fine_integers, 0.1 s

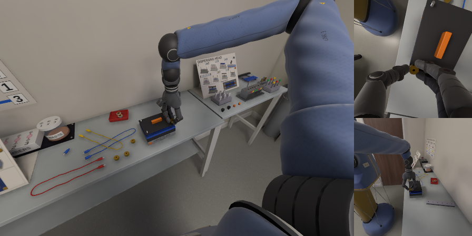R 620 -220 120, 0 0 -100, 95 31 0, 13, tips 0 -19 176, 15 13 178, -15 18 177. Base. Camera 133 -39 591, 69 -29 -66, -39 -92 0
61993,-21971,11959,18486,25391,-5,1269,0,-1936,17590,1517,1348,17755,-1517,1818,17735,0,0,0

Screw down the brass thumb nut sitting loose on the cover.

62057,-21957,11926,21364,22977,10,0,0,-1635,17540,1517,1151,17706,-1517,1569,17686,-5,1,-3
